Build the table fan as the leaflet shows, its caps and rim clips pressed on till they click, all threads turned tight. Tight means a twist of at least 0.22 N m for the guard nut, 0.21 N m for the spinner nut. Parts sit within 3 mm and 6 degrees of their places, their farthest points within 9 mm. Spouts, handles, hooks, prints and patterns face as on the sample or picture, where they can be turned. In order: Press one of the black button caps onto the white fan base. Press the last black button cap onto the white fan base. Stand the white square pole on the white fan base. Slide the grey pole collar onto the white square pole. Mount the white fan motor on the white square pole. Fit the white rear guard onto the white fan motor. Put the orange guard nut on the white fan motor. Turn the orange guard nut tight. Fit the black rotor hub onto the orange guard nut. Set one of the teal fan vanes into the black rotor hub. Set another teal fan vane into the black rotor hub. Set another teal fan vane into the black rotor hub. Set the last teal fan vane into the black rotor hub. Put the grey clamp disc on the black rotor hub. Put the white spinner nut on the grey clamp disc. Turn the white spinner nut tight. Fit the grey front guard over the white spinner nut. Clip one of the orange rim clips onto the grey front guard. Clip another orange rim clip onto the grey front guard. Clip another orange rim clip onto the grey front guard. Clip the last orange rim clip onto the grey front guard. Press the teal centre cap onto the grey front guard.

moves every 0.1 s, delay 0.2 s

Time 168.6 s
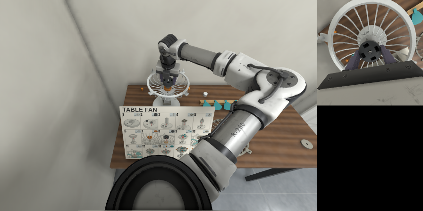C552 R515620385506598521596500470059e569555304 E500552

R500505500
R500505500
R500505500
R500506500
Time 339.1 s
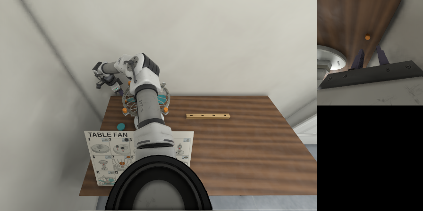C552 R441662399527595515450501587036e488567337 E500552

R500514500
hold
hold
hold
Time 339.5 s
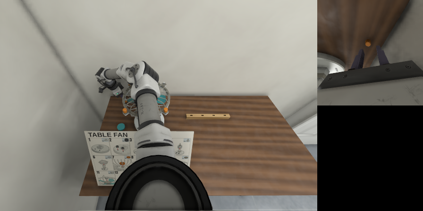C552 R441668399528595515451501587036e487572337 E500552

R499511499
R499521497e501516500
R499523497e501518501
R500517499
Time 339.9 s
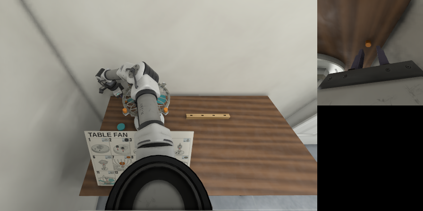C552 R441672398528595515451500587036e487575337 E500552

R500510500e502509501
hold
hold
R500499500501500500464
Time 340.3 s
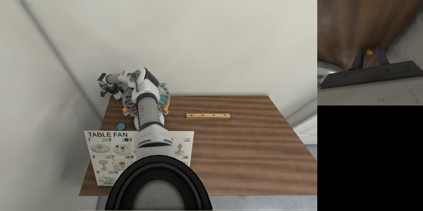C552 R441676398528595515451500587036e487579337 E500552

R500500499
hold
hold
hold
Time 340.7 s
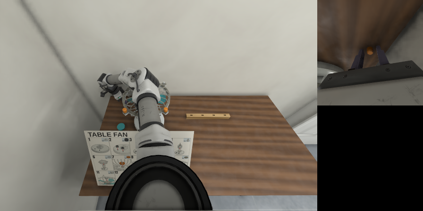C552 R441676398528595516451500587034e487579337 E500552

hold
hold
hold
R501486500
R503471501500499500500
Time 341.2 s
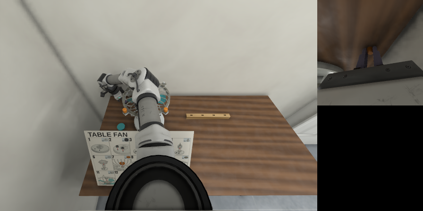C552 R441676398528595516451500587017e487579337 E500552

R510455502
R517449501499498500500
R521444502499496500500
R522444502499495500500
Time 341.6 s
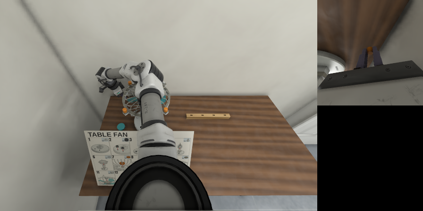C552 R445660398527595516450499587017e494567338 E500552

R524445502500495500500
R527448502500495500500
R534453501499494500500e536473490
R541458500499494499500e543482489
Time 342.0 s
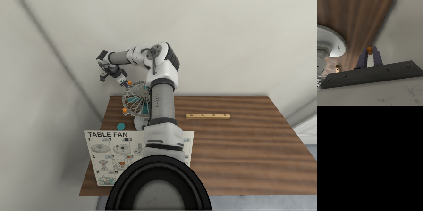C552 R455638399525595518443499583017e506552335 E500552

R546463498500495499500e550491488
R548466495500495500500e552496486
R548467490500495500500e554502483
R547467485500494499500e552501479
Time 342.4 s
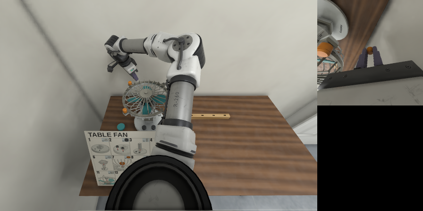C552 R475620398523595520436499577017e526547330 E500552

R546469480500494499500e550501476
R546471477499495499500e548498472
R546476472499496500500e545495468
R544482469499496500500
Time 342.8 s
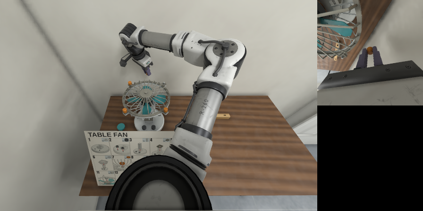C552 R494607390522595523430499572017e547547320 E500552

R537489471
R528496477499498499500e527504476
R516508487e519518490
R507517495e511521499
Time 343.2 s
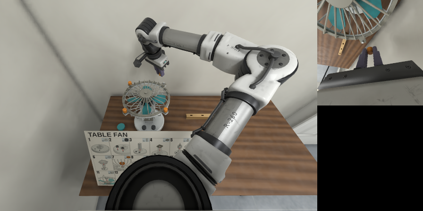C552 R507602380521595523428499569017e562546307 E500552

R502514499
hold
hold
hold
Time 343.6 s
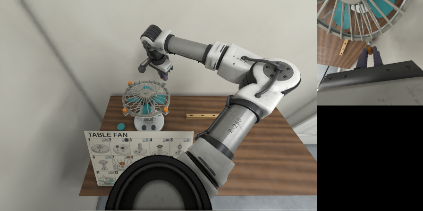C552 R509607378522595523428500569017e565551307 E500552

R500508500
R499515500501500500500
R499513500
hold
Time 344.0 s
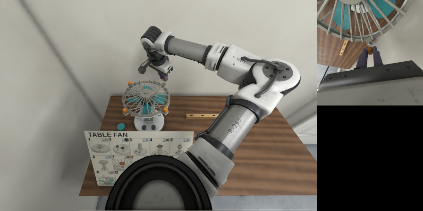C552 R509611378522595524428500569017e565552307 E500552

hold
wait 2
R501500499
R501501499
R500503499
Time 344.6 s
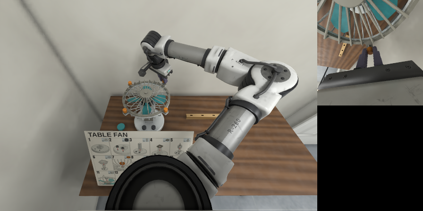C552 R509611378522595524428499569017e565553307 E500552

R500506500
R500507500
R500507500
R500497500500500500500
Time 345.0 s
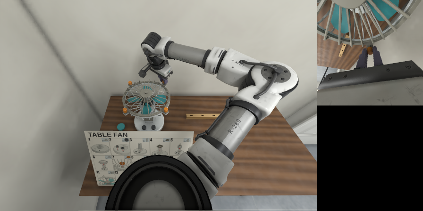C552 R509613378522595524428499569017e566553307 E500552

hold
hold
hold
hold
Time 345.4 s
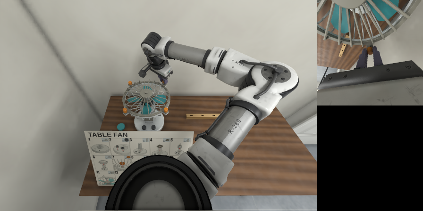C552 R509612378522595524428499569017e566553307 E500552

hold
R500499500
R500498500
R500498501
hold
R500501501
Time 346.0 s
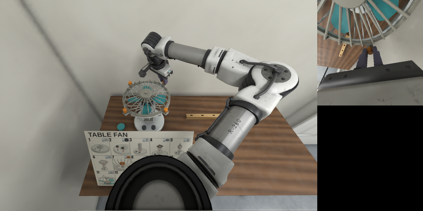C552 R509612378522595524428499569017e566553307 E500552

R500503500
R500505500
R500507500
R500507500
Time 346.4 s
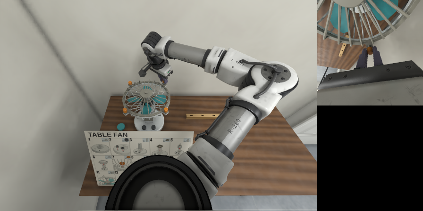C552 R509612378522595524428499569017e565553307 E500552

R501505501499500501500
R501503502
R501502501499500501500
hold
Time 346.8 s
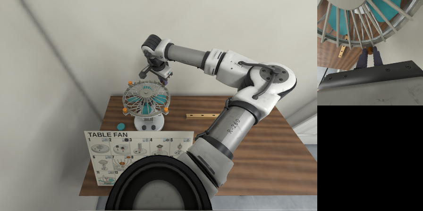C552 R509614379521595523428499569017e566554308 E500552

hold
R500502500500500500510
R500502500500500500509
hold
R500501500
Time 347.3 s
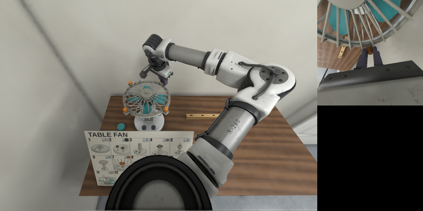C552 R509615379521595523428499569017e566555308 E500552

R500498500499500501500
R500493500497500502500
R499489499495500505500
R498490498491500509500
